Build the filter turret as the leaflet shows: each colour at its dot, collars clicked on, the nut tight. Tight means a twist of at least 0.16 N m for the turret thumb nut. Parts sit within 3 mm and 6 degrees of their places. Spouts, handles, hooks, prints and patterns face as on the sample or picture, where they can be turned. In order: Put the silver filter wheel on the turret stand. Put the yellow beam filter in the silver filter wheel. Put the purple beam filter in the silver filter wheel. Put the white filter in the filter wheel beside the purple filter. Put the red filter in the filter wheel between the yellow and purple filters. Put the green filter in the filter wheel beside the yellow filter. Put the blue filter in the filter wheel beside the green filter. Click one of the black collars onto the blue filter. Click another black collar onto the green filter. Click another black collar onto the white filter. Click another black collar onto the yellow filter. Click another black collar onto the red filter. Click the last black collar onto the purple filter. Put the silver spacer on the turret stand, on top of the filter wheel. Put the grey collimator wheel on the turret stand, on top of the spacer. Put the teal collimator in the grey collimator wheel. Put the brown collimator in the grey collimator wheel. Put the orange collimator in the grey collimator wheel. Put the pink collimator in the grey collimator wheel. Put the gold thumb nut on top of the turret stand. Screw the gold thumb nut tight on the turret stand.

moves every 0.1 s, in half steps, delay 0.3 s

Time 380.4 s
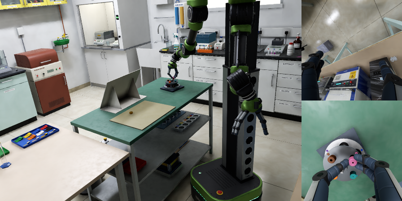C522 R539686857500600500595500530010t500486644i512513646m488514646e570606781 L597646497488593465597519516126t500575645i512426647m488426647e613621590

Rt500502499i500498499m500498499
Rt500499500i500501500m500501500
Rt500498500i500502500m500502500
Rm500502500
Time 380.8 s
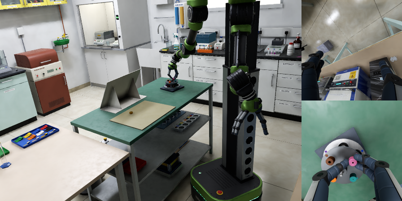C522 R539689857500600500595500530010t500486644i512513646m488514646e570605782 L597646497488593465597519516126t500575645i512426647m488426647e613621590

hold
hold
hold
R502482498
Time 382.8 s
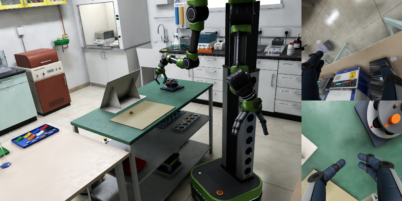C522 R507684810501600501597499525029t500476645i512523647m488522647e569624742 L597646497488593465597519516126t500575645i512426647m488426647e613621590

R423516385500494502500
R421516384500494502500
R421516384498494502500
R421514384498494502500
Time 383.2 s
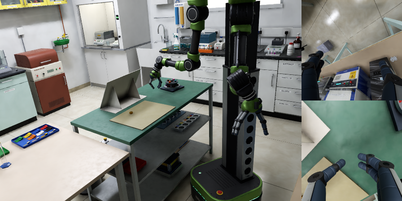C522 R494686791501600501596499528029t500476645i512523647m488522647e570626734 L597646497488593465597519516126t500575645i512426647m488426647e613621590

R423514385
R423514386500496502500
R423514386500496502500
R421516386
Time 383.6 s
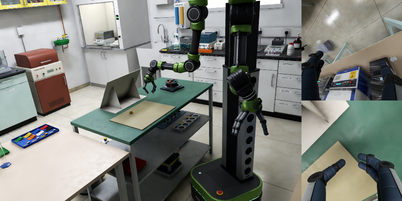C522 R480689771501600500595499531029t500476645i512523647m488522647e569626730 L597646497488593465597519516126t500575645i512426647m488426647e613621590

R421516384
R421514384
R423514385
R423514386
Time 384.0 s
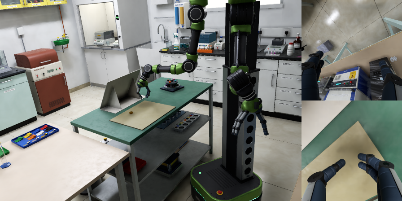C522 R469691755500600501594499533029t500476645i512523647m488522647e565625729 L597646497488593465597519516126t500575645i512426647m488426647e613621590

R423516386500502502500
R425518389498504502500
R428520393498506502500
R446522417
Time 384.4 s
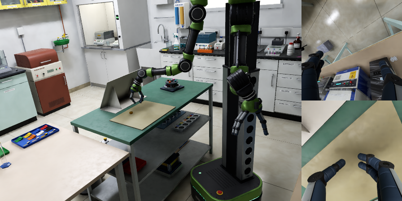C522 R454694733500600501594499533029t500476645i512523647m488522647e556624727 L597646497488593465597519516126t500575645i512426647m488426647e613621590

R465524445
R483518472500502500500
hold
hold
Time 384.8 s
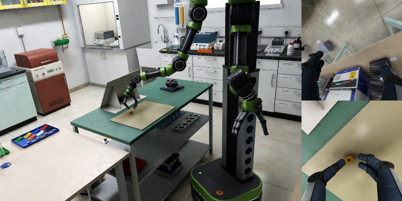C522 R443698716500600500595500530029t500476645i512523647m488522647e544619723 L597646497488593465597519516126t500575645i512426647m488426647e613621590

hold
hold
hold
R504514501
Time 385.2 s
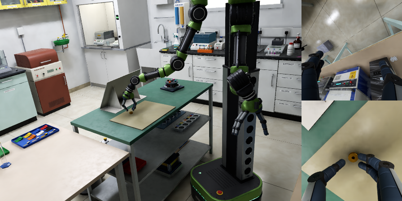C522 R441700714500600500596500530029t500476645i512523647m488522647e540618721 L597646497488593465597519516126t500575645i512426647m488426647e613621590

R506526499
R506536499500498500500
R502534500t500504500i500495500m500495500
Ri500494500m500494500
R502508502500500502500t500504500m500494500
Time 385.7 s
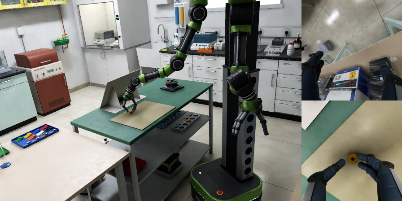C522 R441703714500600500596500530029t500476645i512523647m488522647e540618721 L597646497488593465597519516126t500575645i512426647m488426647e613621590

Rt500504500i500495499
Rt500503499i500497499m500497499
Rt500509496i500493497m500493497
Rt500515494i500489496m500489495
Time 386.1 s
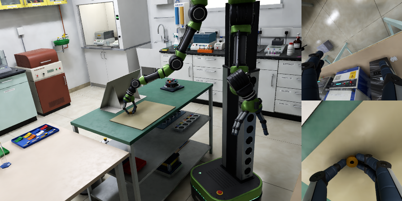C522 R441706714500600500595500530021t500479645i512518647m488518647e538617721 L597646497488593465597519516126t500575645i512426647m488426647e613621590

Rt500515494i500488496m500488496
Ri500488496m500488496
hold
hold
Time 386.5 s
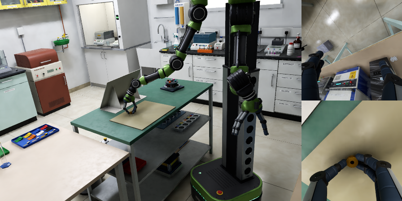C522 R442706714500600500595500530018t500482644i512517646m488516646e538617721 L597646497488593465597519516126t500575645i512426647m488426647e613621590

hold
R502498502
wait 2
R505482507
R513470519500496500500
R534462549500490500500
R557464579500486500500
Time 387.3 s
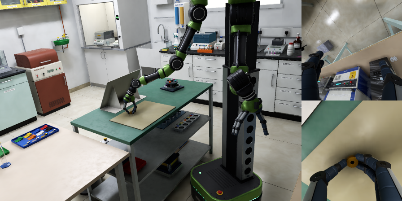C522 R441706714500600500595500530017t500482644i512517646m488516646e538617721 L597646497488593465597519516126t500575645i512426647m488426647e613621590

R575468605500482500500
R583472617500482500500
R584474621500482500500
R584476621500484500500
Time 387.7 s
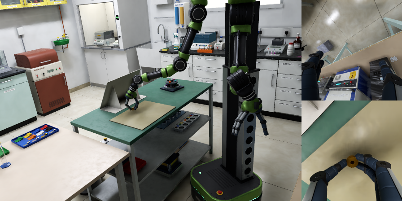C522 R447701722500600500594500535017t500482644i512517646m488516646e545620724 L597646497488593465597519516126t500575645i512426647m488426647e613621590

R584478621500484498500
R586478621500486498500
R586478621500488498500
R586478621500488500500
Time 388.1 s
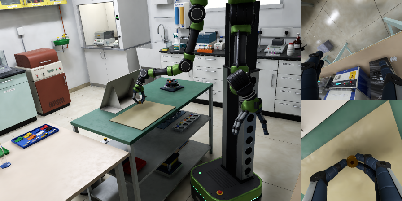C522 R461696742499600500590501544017t500482644i512517646m488516646e558624728 L597646497487593465597519516126t500575645i512426647m488426647e613621590

R586478621500490500500
R586478621500490498500
R586478621500492498500
R584476621500492498500
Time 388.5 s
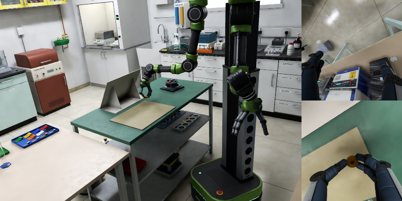C522 R475693762499600500586501551017t500482644i512517646m488516646e565625730 L597646497488593465597519516126t500575645i512426647m488426647e613621590

R584476621502492498500
R584478621502492498500
R586478621500492498500
R586478621500490500500
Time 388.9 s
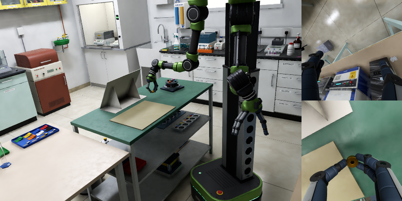C522 R487690780500600499584501555017t500482644i512517646m488516646e567625734 L597646497487593465597519516126t500575645i512426647m488426647e613621590

R586478621500490500500
R586478621500490498500
R586476621500488498500
R586476621500488498500
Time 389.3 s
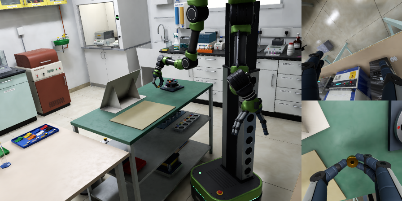C522 R502686803499600500580501559017t500482644i512517646m488516646e566624742 L597646497487593465597519516126t500575645i512426647m488426647e613621590

R586476621500486500500
R586476621500486500500
R586480619500484498500
R581484612500484498500
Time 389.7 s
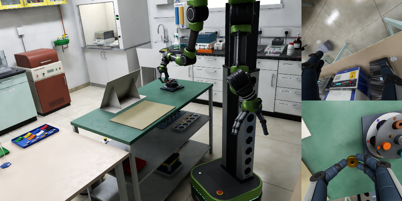C522 R516682823500600500576500565017t500482644i512517646m488516646e565620754 L597646497488593465597519516126t500575645i512426647m488426647e613621590

R565494589500486498500
R546504561502490500500
R527506533
R514504515
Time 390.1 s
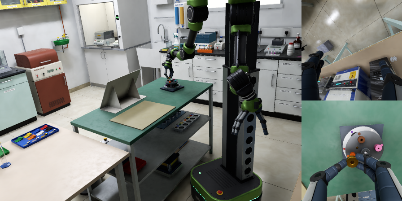C522 R530679842500600499570500571017t500482644i512517646m488516646e566612771 L597646497488593465597519516126t500575645i512426647m488426647e613621590

hold
hold
hold
hold
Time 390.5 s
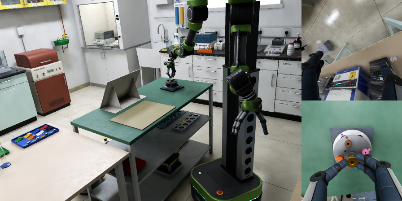C522 R534681848500600500568500573017t500482644i512517646m488516646e567606780 L597646497488593465597519516126t500575645i512426647m488426647e613621590

R502506498
R505514497
R505522497
R504524499
hold
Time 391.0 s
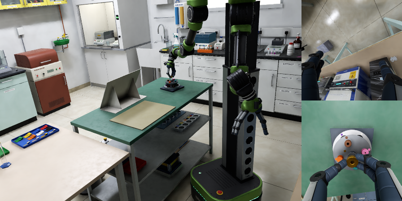C522 R534681848500600500568500573017t500482644i512517646m488516646e567606780 L597646497488593465597519516126t500575645i512426647m488426647e613621590

hold
hold
hold
R500498500500510500500t500510497i500491497m500491497
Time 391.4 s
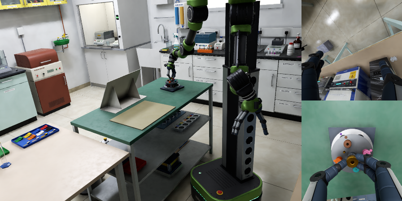C522 R534685848500600500568500573017t500482644i512517646m488516646e566605780 L597646497488593465597519516126t500575645i512426647m488426647e613621590

R498498500500528500500t500503499i500497499m500497499
R498498502500560500500t500501500i500499500m500499500
R498500502500592500500t500501500m500499500
R500500502500614500500i500499500
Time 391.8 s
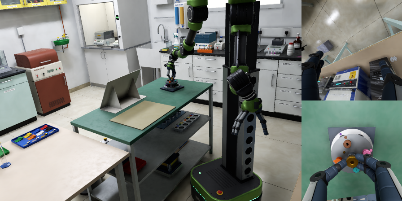C522 R534685848500600500570500572018t500481645i512517646m488516646e566606780 L597646497488593465597519516126t500575645i512426647m488426647e613621590

R500500502500622502500
R500500502502626502500t500502499
R500500502502626502500t500503499m500497499
R502500502502626502500i500498499
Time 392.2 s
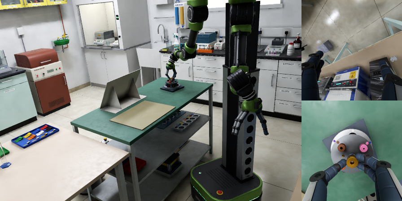C522 R534684848502600500596499528020t500480645i512517647m488518647e569612773 L597646497488593465597519516126t500575645i512426647m488426647e613621590

R502500502502626502500t500503499m500496499
R502500502502626500500i500497499
R500500502504620501500t500504499m500496499
R500498502504586503500m500495499
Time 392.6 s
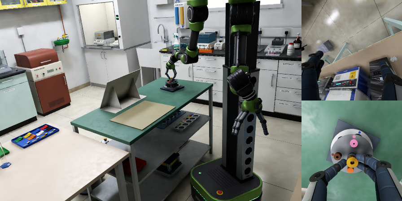C522 R534685849501600499591499458020t500480645i512517647m488518647e571618760 L597646497488593465597519516126t500575645i512426647m488426647e613621590

R500498502504548503500t500505498
Ri500496499
Rm500494498
hold
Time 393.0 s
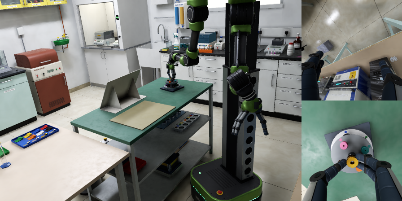C522 R534685849501600499553499415020t500481645i512518647m488518647e571621753 L597646497488593465597519516126t500575645i512426647m488426647e613621590

Ri500495499m500493498
R500500502500478500500t500499499i500501499m500499498
R500500500498440500500
R500500500498404500500t500498499i500502499m500500498
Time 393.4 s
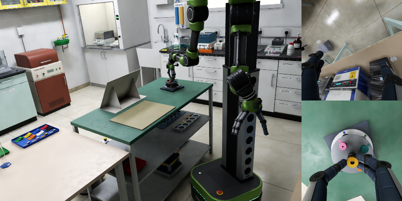C522 R534685849500600500546500411019t500481644i512518647m488518647e570622752 L597646497488593465597519516126t500575645i512426647m488426647e613621590

R500500500500378500500m500501499
R500498500500366502500t500498500i500501500
R500498502499362504500i500501500m500502500
R500496500499360504500t500500501i500502501m500502501
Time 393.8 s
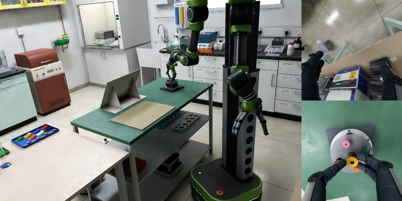C522 R534685848502600499574498432022t500479644i512519646m488518645e571621754 L597646497488593465597519516126t500575645i512426647m488426647e613621590

R500498500499360504500m500502502
R500496498499360504500m500502501
R502498498498360502500i500501500m500502501
R502496498498360502500t500499501i500501500m500502500
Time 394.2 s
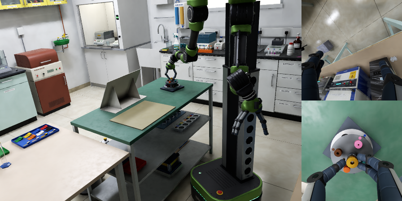C522 R534685848502600500600498504026t500478644i512521646m488520646e571616764 L597646497488593465597519516126t500575645i512426647m488426647e613621590

R503496496498362502500t500498501
R503496496498362500500
R503496496498362500500
R501496496496394499500t500502500i500499500m500498500
